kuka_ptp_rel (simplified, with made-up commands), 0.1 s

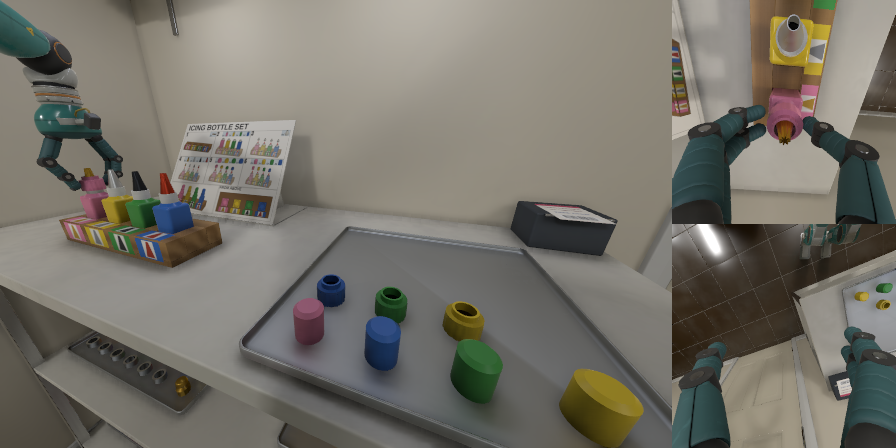R joints -15 141 45 87 -44 97 117, 398 -317 367, 0 0 -100, 0 100 0, 126, tips 0 -75 146, 12 74 147, -12 74 147. L joints 16 112 -47 50 -44 76 148, 228 787 128, 1 -1 -100, -94 -34 -1, 40, tips 0 29 146, 12 -28 146, -12 -28 146. Torso joints 473. Base. Head 39 20. Camera 180 59 206, 73 59 -34, 63 -78 0

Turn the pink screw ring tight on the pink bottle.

L: PTP_REL {A1 -0.13, A2 0.11, A3 -0.07, A4 0.16, A5 0.20, A6 -0.11, A7 2.22}
L: GRIP(30.0)
